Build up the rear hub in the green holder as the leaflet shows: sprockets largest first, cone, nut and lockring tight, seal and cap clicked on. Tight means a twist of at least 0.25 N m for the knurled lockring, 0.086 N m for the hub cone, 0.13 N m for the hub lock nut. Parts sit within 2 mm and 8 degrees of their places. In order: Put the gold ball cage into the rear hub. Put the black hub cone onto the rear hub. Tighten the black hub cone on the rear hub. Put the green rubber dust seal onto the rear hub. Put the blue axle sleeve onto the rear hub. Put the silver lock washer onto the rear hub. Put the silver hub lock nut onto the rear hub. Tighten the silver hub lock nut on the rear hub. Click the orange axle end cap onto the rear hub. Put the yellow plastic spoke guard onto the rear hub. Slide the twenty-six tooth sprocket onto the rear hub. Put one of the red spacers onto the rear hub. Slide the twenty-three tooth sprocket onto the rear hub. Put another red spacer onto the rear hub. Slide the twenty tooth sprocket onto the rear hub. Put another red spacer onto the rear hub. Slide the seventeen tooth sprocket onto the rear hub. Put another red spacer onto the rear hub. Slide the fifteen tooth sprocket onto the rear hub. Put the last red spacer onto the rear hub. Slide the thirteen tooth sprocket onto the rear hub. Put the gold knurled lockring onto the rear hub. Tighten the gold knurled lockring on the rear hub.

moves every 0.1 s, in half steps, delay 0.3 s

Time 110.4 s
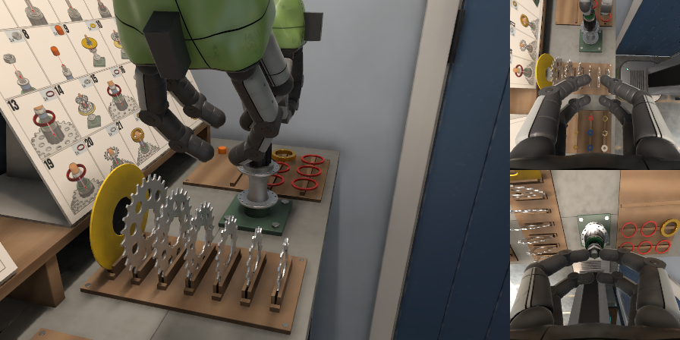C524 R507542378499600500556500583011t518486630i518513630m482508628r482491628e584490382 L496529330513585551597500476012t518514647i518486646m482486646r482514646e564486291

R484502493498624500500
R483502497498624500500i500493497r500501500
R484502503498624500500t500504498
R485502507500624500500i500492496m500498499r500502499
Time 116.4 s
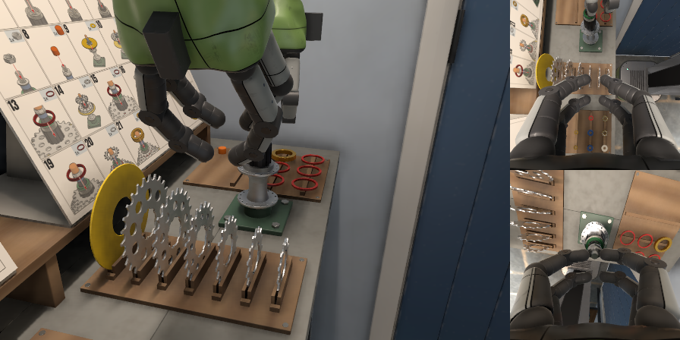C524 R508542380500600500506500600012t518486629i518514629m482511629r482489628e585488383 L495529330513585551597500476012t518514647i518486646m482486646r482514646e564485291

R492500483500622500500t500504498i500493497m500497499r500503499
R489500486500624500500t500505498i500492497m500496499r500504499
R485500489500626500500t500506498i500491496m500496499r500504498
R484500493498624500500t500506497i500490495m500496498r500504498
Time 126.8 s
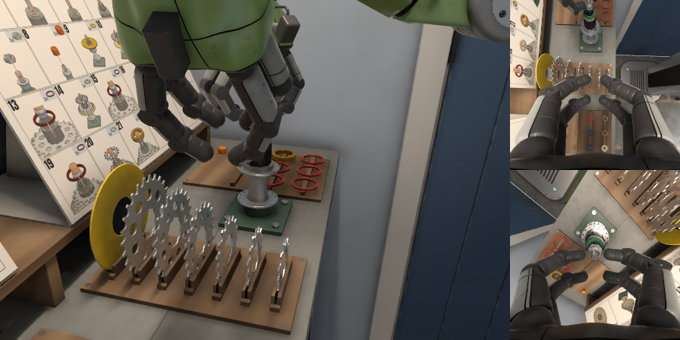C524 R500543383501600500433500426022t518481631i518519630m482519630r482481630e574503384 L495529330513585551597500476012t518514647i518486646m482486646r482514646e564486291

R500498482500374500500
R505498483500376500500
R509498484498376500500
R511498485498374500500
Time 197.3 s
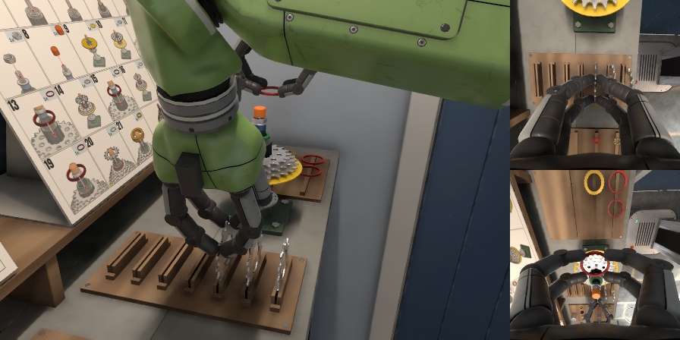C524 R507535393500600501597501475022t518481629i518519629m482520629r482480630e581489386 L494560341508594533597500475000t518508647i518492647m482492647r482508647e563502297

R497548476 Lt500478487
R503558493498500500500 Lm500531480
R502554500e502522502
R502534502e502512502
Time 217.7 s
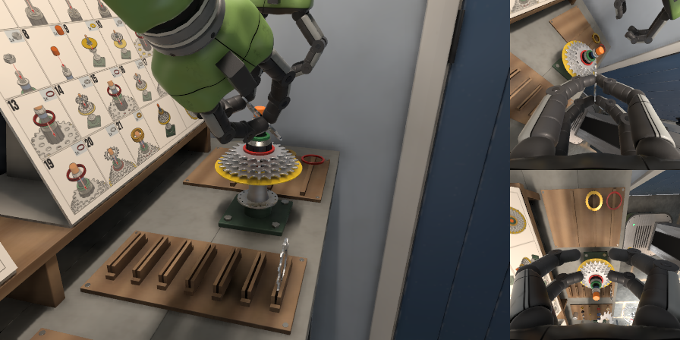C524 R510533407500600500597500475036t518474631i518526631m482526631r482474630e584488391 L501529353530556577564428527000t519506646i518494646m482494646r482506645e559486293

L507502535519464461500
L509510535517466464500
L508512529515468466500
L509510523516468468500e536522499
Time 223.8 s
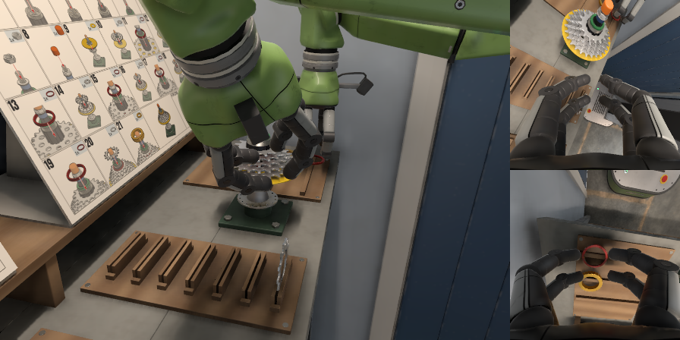C524 R529570426500600500493500400036t518474631i518526631m482526631r482474630e599510393 L506544344524582551595469506013t519514647i518485647m482486646r482514647e567494294

L508520480488530529500
L505514487488524523500
L506516489492518518500
L507528492496510511500
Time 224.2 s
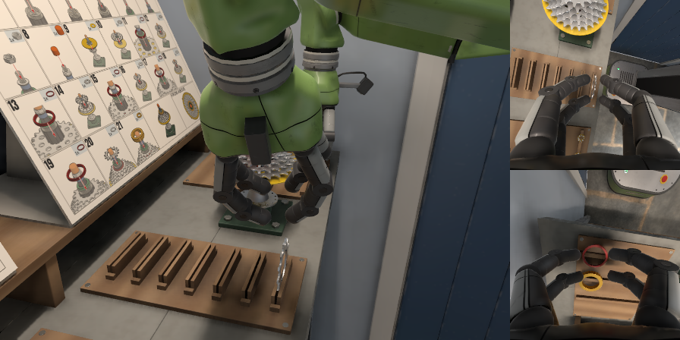C524 R529570426500600500493500400036t518474631i518526631m482526631r482474630e598510393 L508550338514591539599490486013t519515647i518485647m482486646r482514647e574498293

L507538494499504504500
L505530497
hold
hold
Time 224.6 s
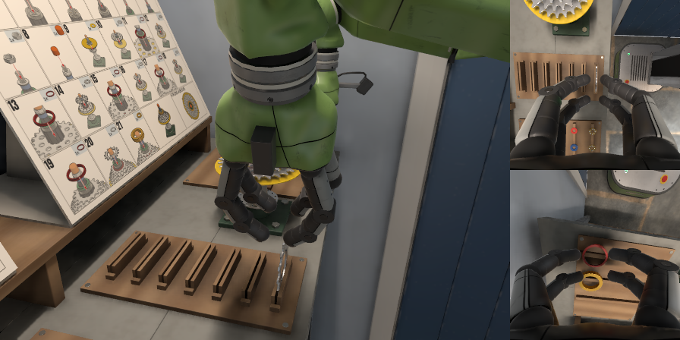C524 R529570426500600500493500400036t518474631i518526631m482526631r482474630e598510393 L508555336508594533597500475013t519515647i518485647m482486646r482514647e577502293

hold
R502508500
R502516500
R502524500
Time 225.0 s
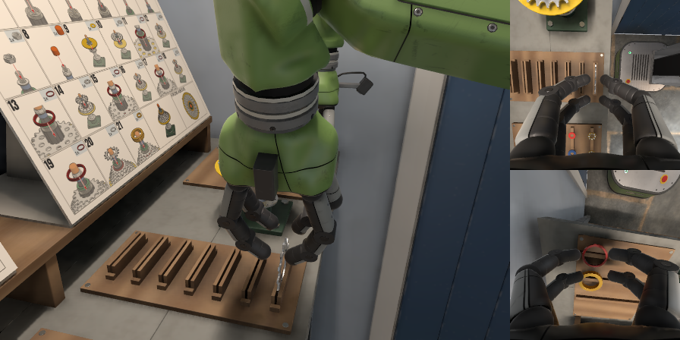C524 R529570426500600500493500400036t518474631i518526631m482526631r482474630e598510393 L509557336508594533597500475013t519515647i518485647m482486646r482514647e577502293

R502522500500500502500t500504500i500497500m500497500r500503500
R502518498t500509500i500491500m500491500r500508500
R502510500t500512500i500488500m500488500r500512500
Rt500501499i500497499m500497499r500503499
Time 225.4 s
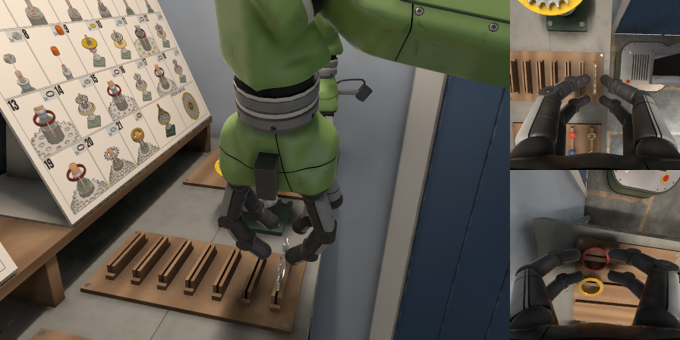C524 R529574426500600500493500400034t518475631i518525631m482526631r482475630e599511393 L509557336508594533597500475013t519515647i518485647m482486646r482514647e577502293

Rt500500498i500496497m500496497r500505497
Rt500501497i500494495m500493495r500507495
Ri500495497m500494496
hold
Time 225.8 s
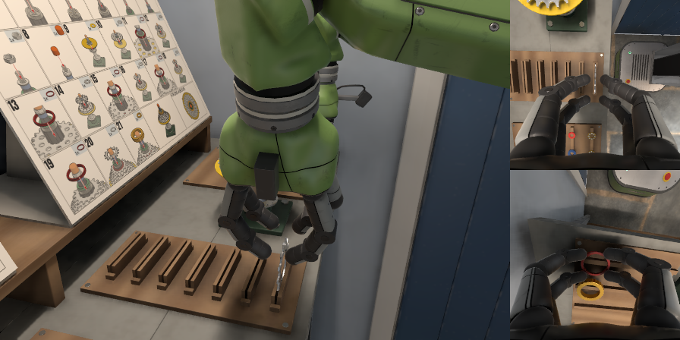C524 R529576426500600500493500400023t518481630i518519630m482520630r482479631e599511393 L509557336508594533597500475013t519515647i518485647m482486646r482514647e577502293

Ri500496499
Rr500508496
hold
hold
R502494500 L505512503
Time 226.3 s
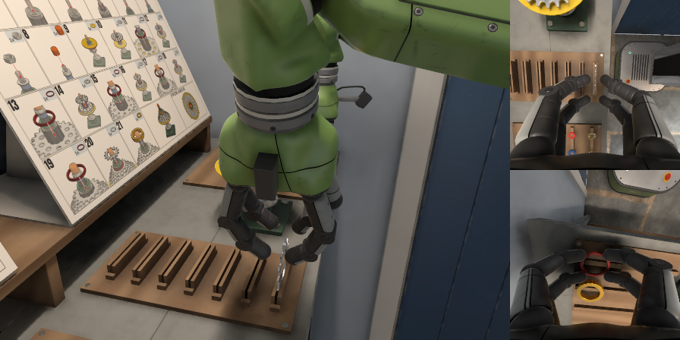C524 R529576426500600500493500400021t519481629i518519629m482520630r482479630e599511393 L509557336508594533597500475013t519515647i518485647m482486646r482514647e577502293

R502484498500498500500 L506524507
R499458496500490500500 L506528509
R496434489500478500500 L504524507t500497500i500503500m500502500r500497500
R486414474500464500500 L503518505t500494500i500505500m500505500r500495500
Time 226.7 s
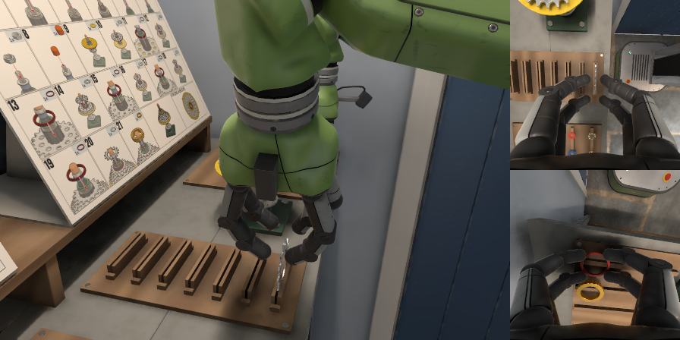C524 R529575426500600500493500400021t519481629i518519629m482520630r482479630e599511393 L509559336508594533597500475013t519515647i518485647m482486646r482514647e578503293

R479408457500454498500 L503512504r500495500
R469412439500448498500 Lt500494500i500505500m500505500r500494500
R463422428500444498500 Lt500495500i500505500m500505500r500494500
R459428423500448500500 Lt500496500i500505500m500505500r500494500
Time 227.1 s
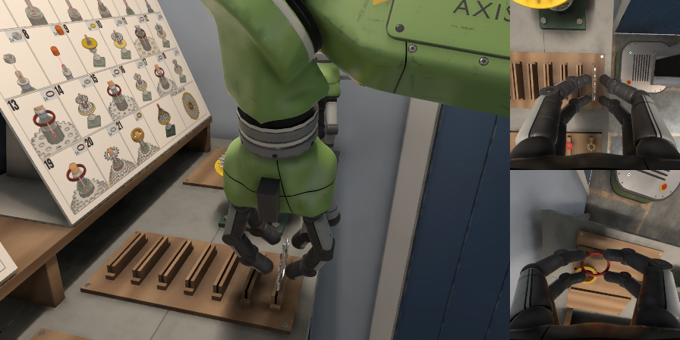C524 R527562423499600500511500401022t519481629i518519629m482520630r482479630e598506392 L509563338508594533597500475006t519511647i518488647m482488647r482512647e577504293

R459430423500452500500 Lt500499500i500501500m500503500r500498500
R459430421500450500500 Lt500491495i500513493m500512494r500488493
R459434419498444500500 Lt500483490i500524486m500523486r500476485
R456448415498442500500 Lt500477486i500531480m500531480r500469479
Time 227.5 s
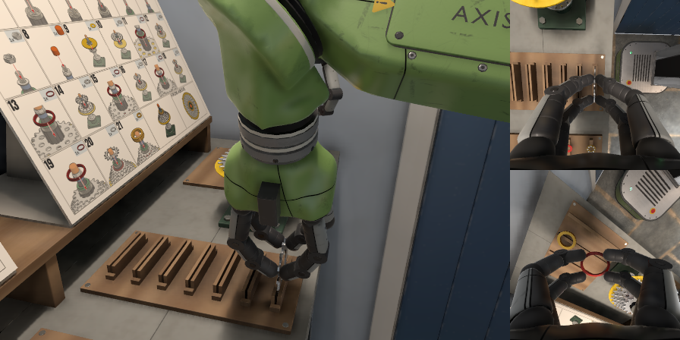C524 R518544407500600501550501413022t519481629i518519629m482520630r482479630e592499390 L509564338508594533597500475000t519507648i518491647m482492647r482507648e578505293

R453466412500442500500i500497499r500509495 Lt500479487m500529481r500470481
R459486421500442500500
R466506436498444500500
R480532461498456500500
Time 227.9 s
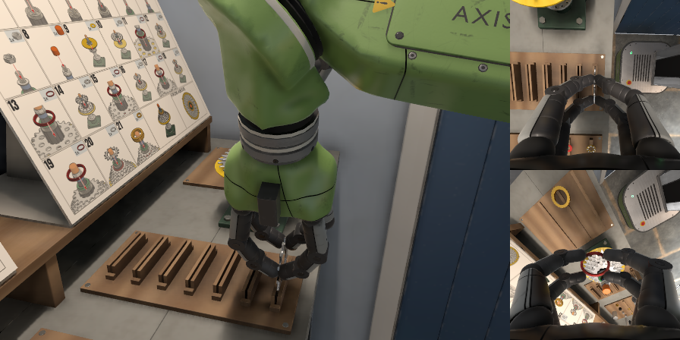C524 R510534392500600500577500436022t519481629i518519629m482520630r482479630e583491386 L509564338508594533597500475000t519505646i518493646m482493646r482505646e578505293

R492550481498470500500i500497500r500508496
R501560494498480502500
R502554500498484502500
R502534502e506512501
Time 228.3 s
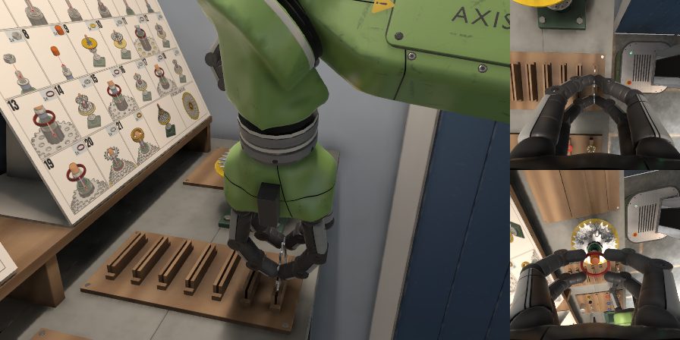C524 R503537380501600500594499466022t519481629i518519629m482520630r482479630e579491383 L509564338508594533597500475000t519505646i518493646m482494646r482505646e578505293

Rr500509496e502498502 Le498502500
hold
hold
R502502502
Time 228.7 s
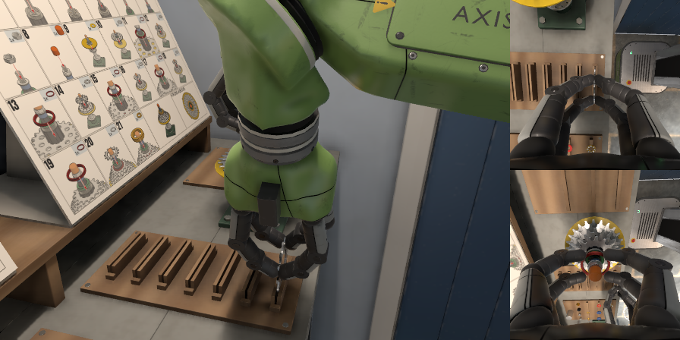C524 R503546380500600500597500475022t519481629i518519629m482520630r482479630e580494383 L509564338508594533597500475000t519505646i518493646m482494646r482505646e578504293

R502508502
R502510502
R502506502
R502504500
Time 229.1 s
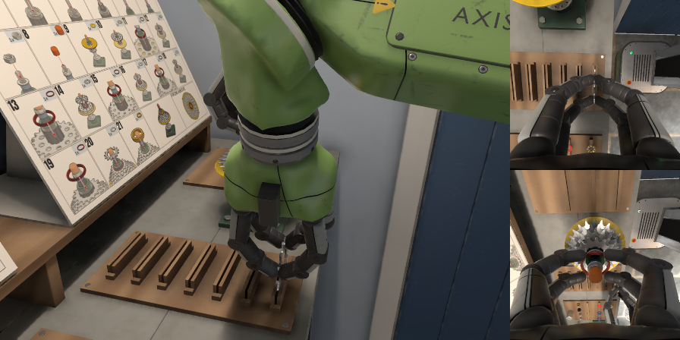C524 R503547380500600500597500475022t519481629i518519629m482520630r482479630e580494383 L509564338508594533597500475000t519505646i518493646m482494646r482505646e578505293

R502506500
R502506500
R502508500
R502510500
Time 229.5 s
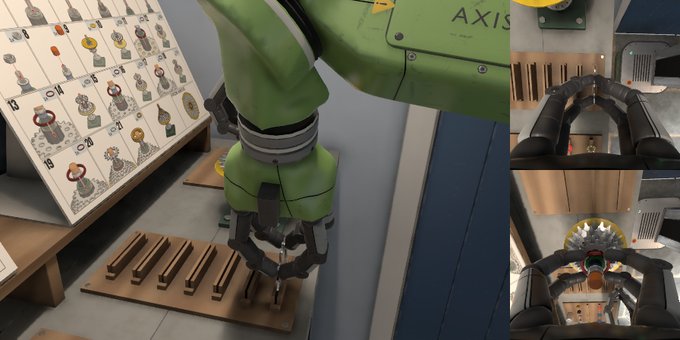C524 R503549380500600500597500475022t519481629i518519630m482520630r482479630e580495383 L509564338508594533597500475000t519505646i518493646m482494646r482505646e578505293

R502512500t500501500i500497500m500495498r500506497
Ri500499500m500498499r500502499
R502500500t500499500i500501500m500501500r500499500
R502496500t500498500m500502500
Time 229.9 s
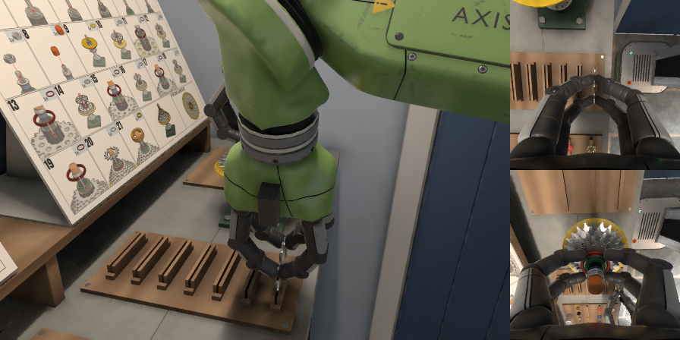C524 R503551380500600500597500475022t519481629i518519630m482520630r482479630e580496383 L509564338508594533597500475000t519505646i518493646m482494646r482505646e578505293

Rt500497500i500502500m500503500r500498500
Rt500497500i500503500m500503500r500497500
Rt500496500i500505500m500503500r500496500
Rt500496500r500498500
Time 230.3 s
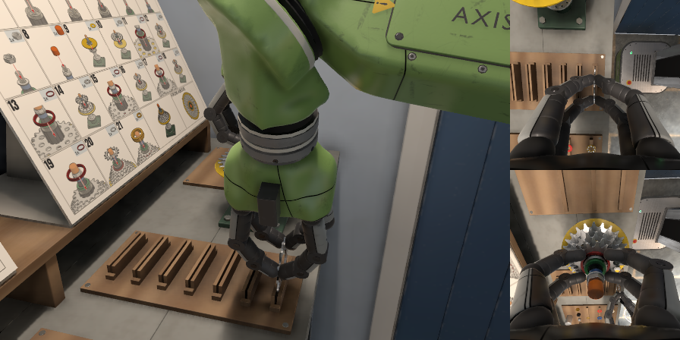C524 R503551380500600500597500475024t519480630i518520630m482522630r482478630e580496383 L509564338508594533597500475000t519505646i518493646m482494646r482505646e578505293

Rm500502500
R502494502t500498501i500502501r500499501 L502494502
R502474502 L504468507
R503450504m500501501 L505438515
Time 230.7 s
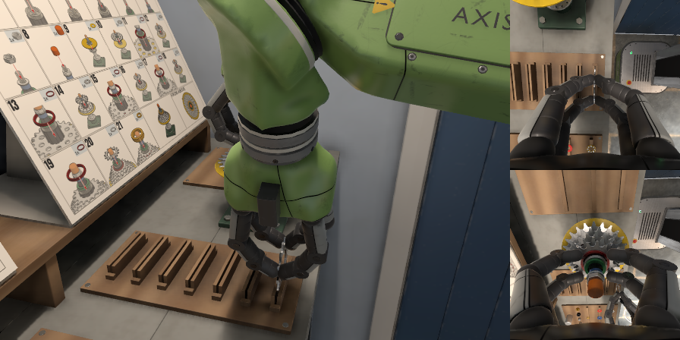C524 R503551380500600500597500475033t519476630i518524630m482525630r482475630e580496383 L509564338508594533597500475000t519505646i518493646m482494646r482505646e578505293

R507436515 L504418522
R513438532 L505420523500498498500
R518446556 L502440518502492491500
R519456574 L499464513507486482500
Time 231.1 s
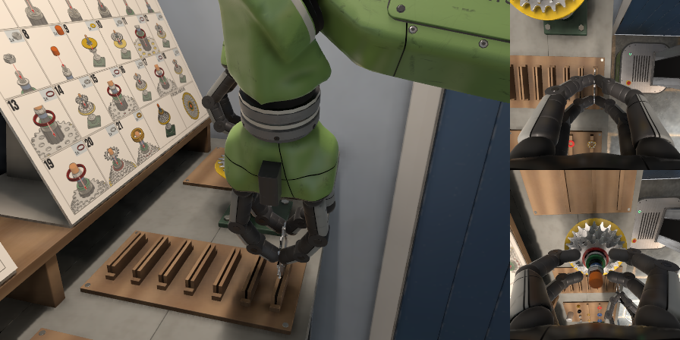C524 R503545381500600500597500475036t519474631i518526631m482526630r482474631e580493383 L510556340508594533597501475000t519505646i518493646m482494646r482505646e577501294

R521470583 L494474511513476473500
R522480585502498500500 L492474512517468464500
R519490572 L492470512518462459500
R515494554 L491466514518462459500
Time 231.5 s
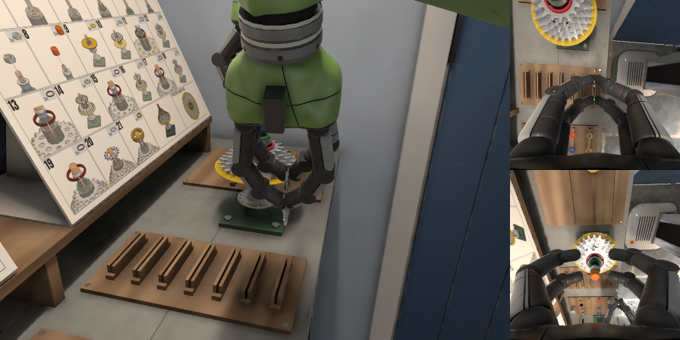C524 R507534393499600499597501475036t519474631i518526631m482526631r482474631e582488388 L510545343513592536598493482000t519505646i518493646m482494646r482505646e573496295

R510496531 L491466516518462459500
L493466518518462459500e474486495
L495468517518462459500
L495472517519462461500
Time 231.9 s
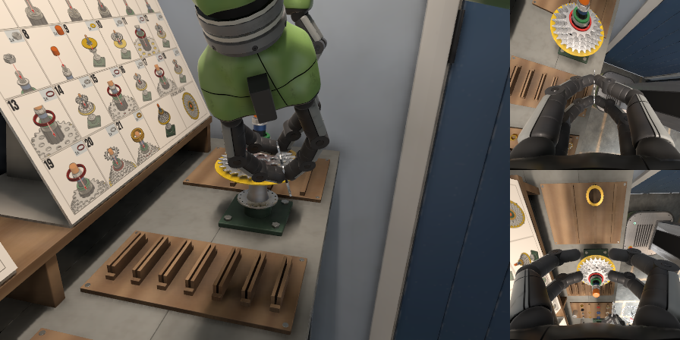C524 R510532406499600500597501476036t519474631i518526631m482526631r482474631e584487391 L508539347526581552594467505000t519505646i518493646m482494646r482505646e566490295

L495476517519462461500
L497482517518462459500
Re498498500 L500486518517466462500e505514493
Re498496500 L500488520515468466500e509522496
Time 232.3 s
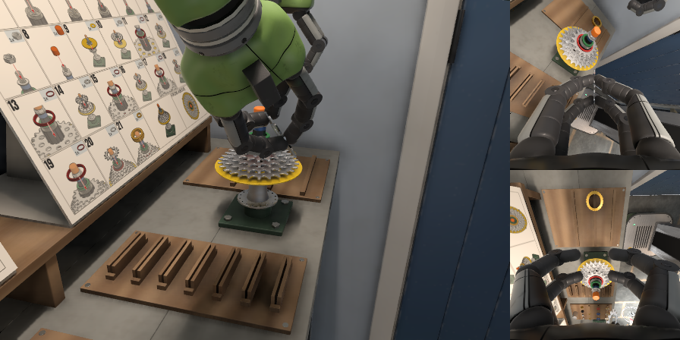C524 R510532407499600500597501476036t519474631i518526631m482526631r482474631e584487391 L506532351530565569577440523000t519505646i518493646m482494646r482505646e563488293

L497490527515468466500
L497490535515464464500
L498500539517464464500
L498506539517464464500
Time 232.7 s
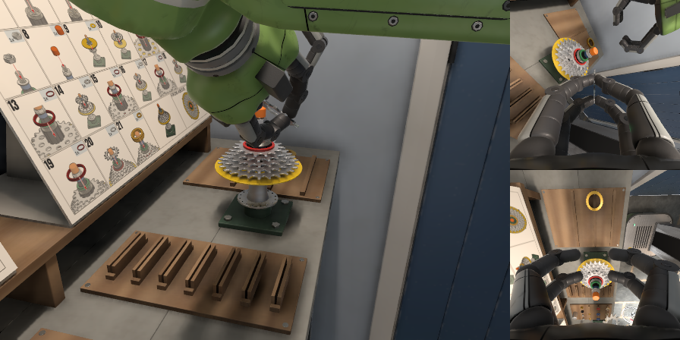C524 R510532407499600500597501476036t519474631i518526631m482526631r482474631e584486391 L506529356527549583551420531000t519505646i518493646m482494646r482505646e565491292

L500512531515466466500
L503510524514468469500
L503508522510476478500
L499508527501486487500
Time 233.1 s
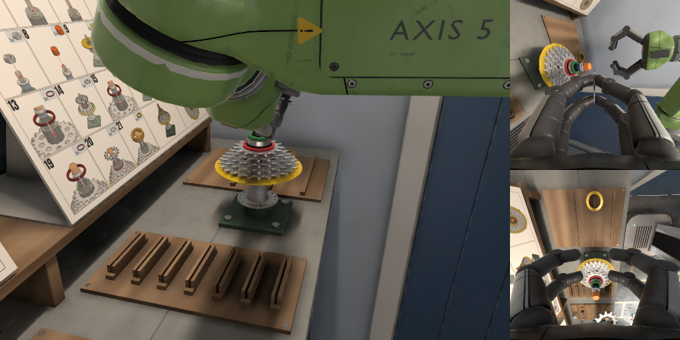C524 R510532407500600500597500476036t519474631i518526631m482526631r482474631e584486391 L504529365515532593517406530000t519505646i518493646m482494646r482505646e570493292

L494510538493494495500t500480488m500529481r500472482
L491512547487498499500
L495508534490498500500
hold
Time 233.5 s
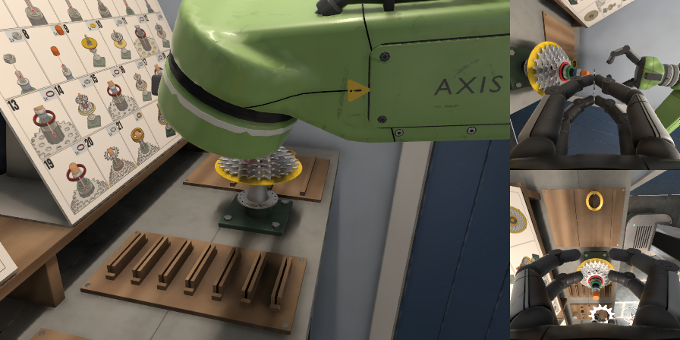C524 R510532407499600500597501476036t519474631i518526631m482526631r482474631e584486391 L504531369507529596502404528000t519505646i518493646m482494646r482505646e572495293

L504500499498500502500
hold
hold
hold
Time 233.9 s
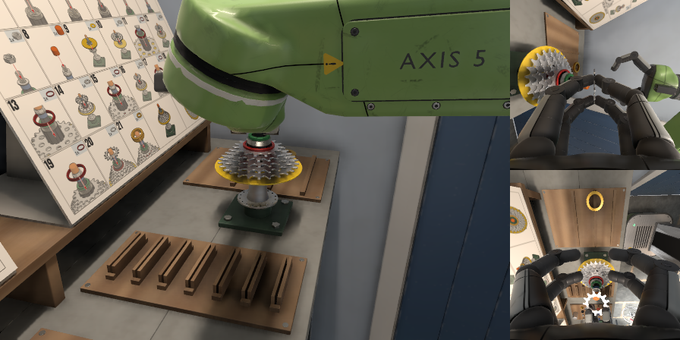C524 R510532407500600500597500476036t519474631i518526631m482526631r482474631e584486391 L503533375507534594502406534000t519505646i518493646m482494646r482505646e571494295

L500508502
L498520502500502500500
L500536502
L500542500500502500500
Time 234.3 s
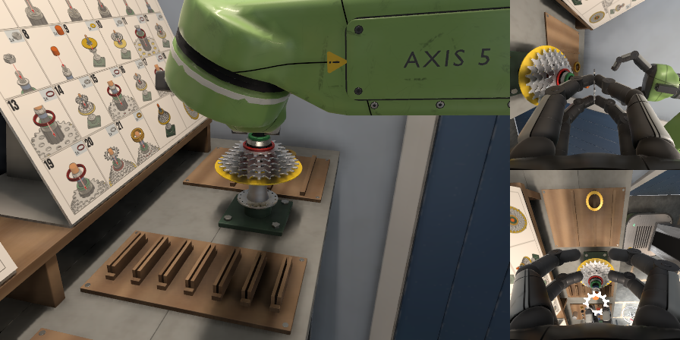C524 R510532407499600500597501476036t519474631i518526631m482526631r482474631e584486391 L503533375507534594503406534000t519505646i518493646m482494646r482505646e571494295

L504544501
L502536502
L502524502
L502510500
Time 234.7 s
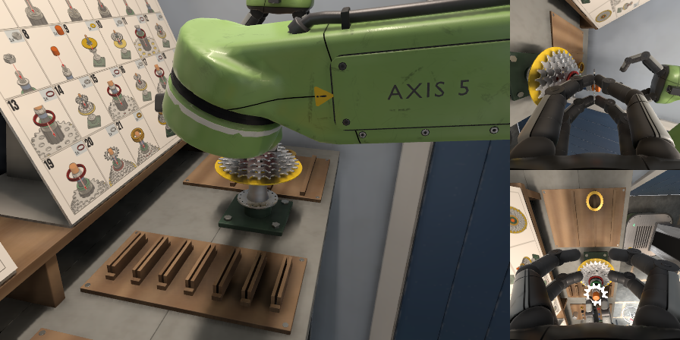C524 R510532407499600500597501476036t519474631i518526631m482526631r482474631e584486391 L502540375508534594503406534000t519505646i518493646m482494646r482505646e568497296

L502500498
L503500495
hold
L501498494t500485492i500524486m500523487r500478488
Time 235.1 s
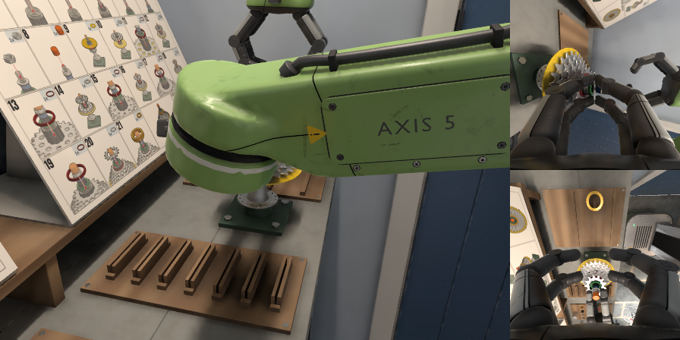C524 R510532407499600500597501476036t519474631i518526631m482526631r482474631e584486391 L502545376508534594503406534000t519505646i518493646m482494645r482505646e567498296

Lt500495498i500509497m500508497r500492497
L501498494t500501500i500499500m500499500r500501500
Lt500501500
L501498494t500501499i500498499m500499499r500501499
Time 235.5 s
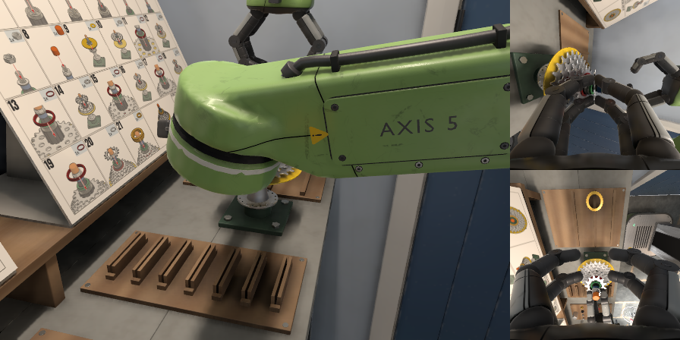C524 R510532407500600500597500476036t519474631i518526631m482526631r482474631e584486391 L503545375508534594503406534000t519505646i518493646m482494646r482506646e568498296

L500498492t500502499i500498499m500499499r500502499
L502500491t500503499i500497499m500497499r500503499
L502502489m500497500r500503500
L501502487t500502500i500499500m500498500
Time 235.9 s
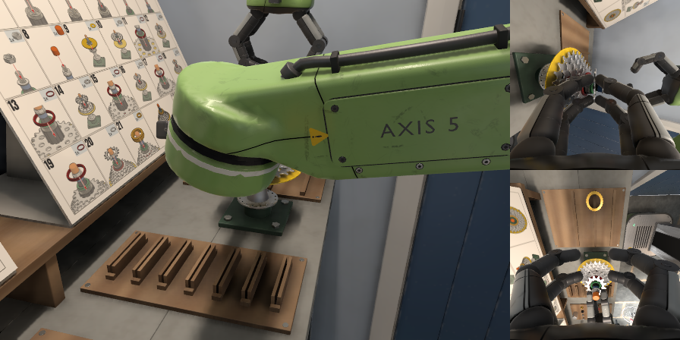C524 R510532407499600500597501476036t519474631i518526631m482526631r482474631e584486391 L502545374508534594503406534001t519507646i518490646m482491646r482508646e568498295

L501500484t500502501i500500501m500499501r500502501
L500498482i500500501
L501496487t500502501m500499501
hold
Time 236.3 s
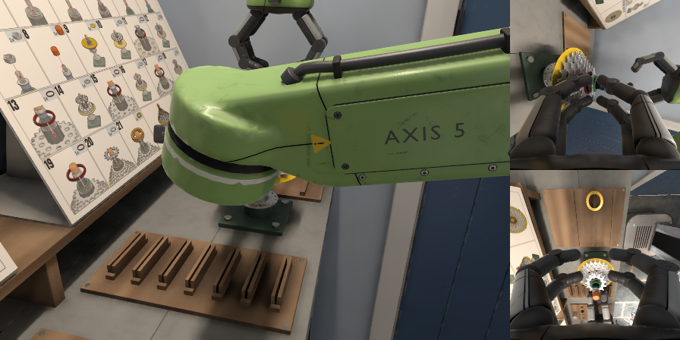C524 R510532407500600500597501476036t519474631i518526631m482526631r482474631e584486391 L502545372508534594503406534006t519510646i518488646m482489645r482511646e568498295

Lr500501500
hold
R501500496t500498500i500503500m500502500r500498500 L502496498t500502500i500498500m500498500r500503500
R494504471492500502500t500493501i500507501m500507501r500493501 L501474485497506507500
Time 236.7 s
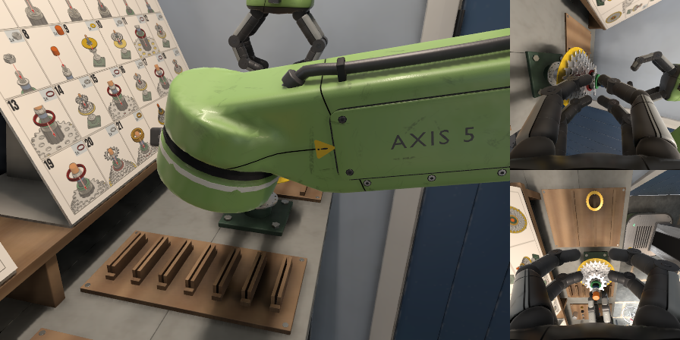C524 R510532407500600500597501476036t519474631i518526631m482526631r482474631e584486391 L502545370508534594503406534008t519512647i518488646m482488647r482512646e568498294

R486510444484500501500 L498452472497512513500t500502500i500498500
R481516420476500503500i500505501m500505501 L497452468495514515500
R479520410473502506500 L498466472495516515500
R480528416475502505500 L499480478492522522500
R485540430480500504500 L498482480490530531500
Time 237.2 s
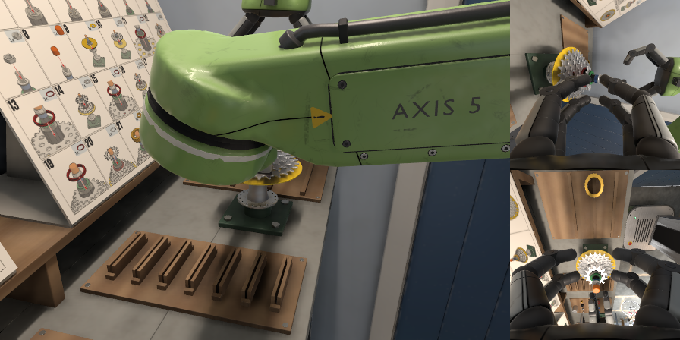C524 R507535397499600491597499476048t519468632i518532632m482532632r482468632e583488390 L502538366511537592512407536012t519514647i518486646m482486647r482515646e568495293

R490548453488500502500 L498484480487536537500
R496550472 L497484476486540540500
R500534488 L496484472486540542500
L498484470486540542500
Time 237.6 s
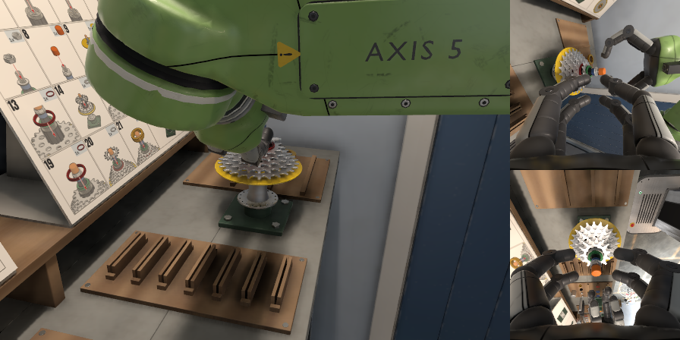C524 R503542382497597478597498476050t519467632i518533632m482533632r482467632e581495388 L501535361520546587536414537012t519515647i518486647m482486647r482515647e564493293

L499484467486540542500
L499488467484540542500
L499492467484540540500
L499494467486538540500
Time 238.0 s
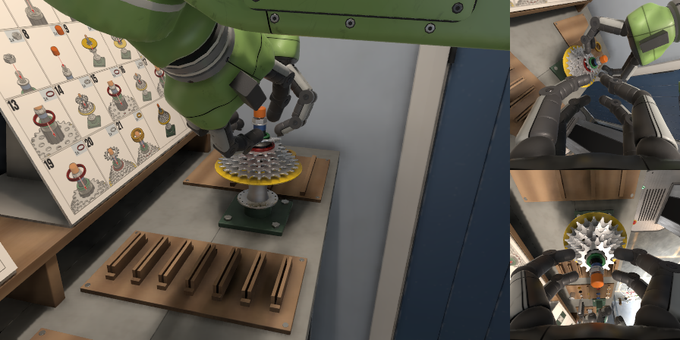C524 R503547381496597477597498475050t519467632i518533632m482533632r482467632e582497387 L500532355527560575569433529012t519515647i518486647m482486647r482515647e560490294

L499498464486538540500
L498504460486540540500
L500510459486540540500
L500512461486538540500
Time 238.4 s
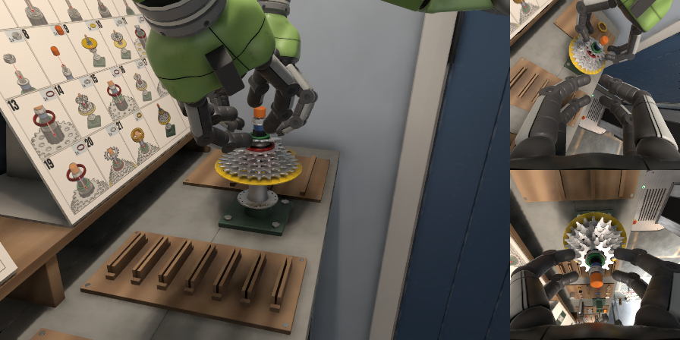C524 R503547381496597477597498475050t519467632i518533632m482533632r482467632e582497387 L500532347526575561590459512012t519515647i518486647m482486647r482515647e560489295

L500510469487536537500
L501508477489532533500
L503508483489526527500
L501512487492518520500
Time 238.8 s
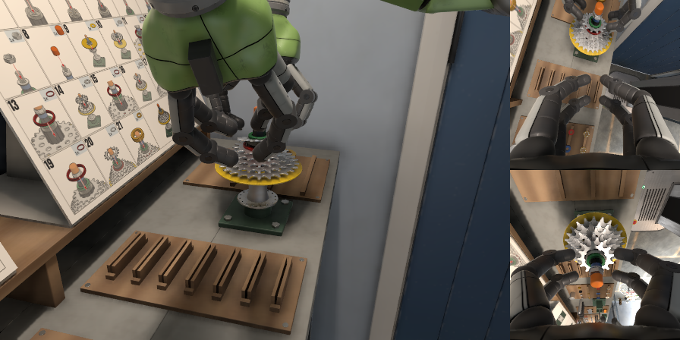C524 R503546381496597477597498475050t519467632i518533632m482533632r482467632e582497388 L498534339516587546598489486012t519515647i518486647m482486647r482515647e563491294

L503522493496510511500
L503532495
L504524497
hold
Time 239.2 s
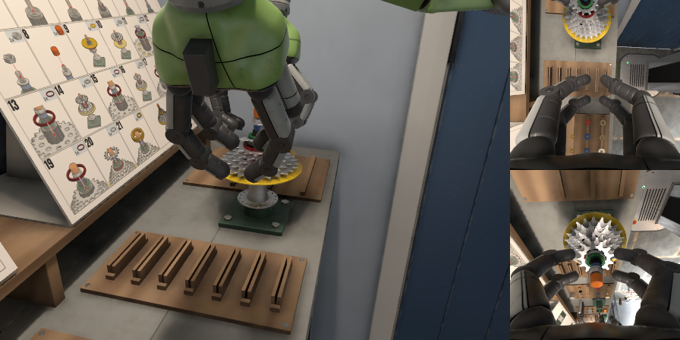C524 R503547381496597477597498475050t519467632i518533632m482533632r482467632e582497388 L498538336511591541597500475012t519515647i518486647m482486647r482515647e566495294

hold
hold
R504510497
R503518495t500503499i500497499m500497499r500503499
R503518495t500509499i500492499m500492499r500508499
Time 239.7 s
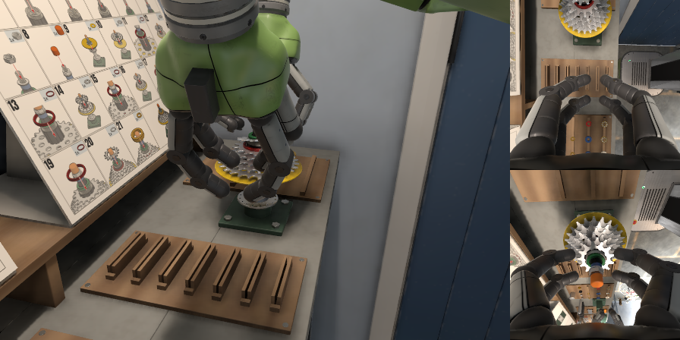C524 R503547381496597477597498475050t519467632i518533632m482533632r482467632e582497388 L498540336511591541597500475012t519515647i518486647m482486647r482515647e566496294

R501508496t500501500i500499500m500499500r500501500
R502504498t500501498i500497498m500497498r500503498
Rt500501499i500496498m500497498r500503498
Rt500506499i500493498m500493497r500507498
